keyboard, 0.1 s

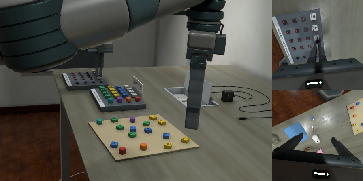R 133 252 670, 0 100 0, 21 0 98, 128. L -167 480 1732, 0 100 1, 95 0 31, 9. Base. Camera 534, 2 31 95, 100 -5 0

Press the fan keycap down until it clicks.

R> w1 L> d3 r7 s8 q1
